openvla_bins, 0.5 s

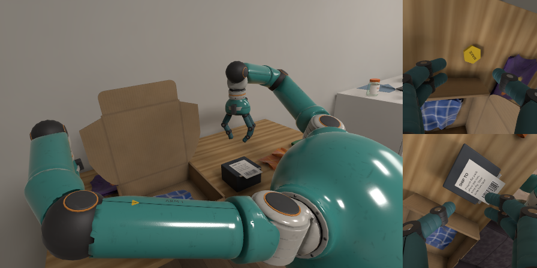R 138 8 855, 9 92 39, 88 11 -45, 40, tips 0 -29 145, 12 28 146, -12 28 146. L -366 187 679, -5 79 62, -59 -52 62, 64, tips 0 41 145, 12 -40 146, -12 -40 147. Base. Camera 1362, -9 -92 -39

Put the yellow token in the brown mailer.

128 128 128 128 128 128 82 128 128 128 128 128 128 128 128 128 128 137 142 126 86 89 129 128 128 128 128 128 128 128 128 128 128 128 128
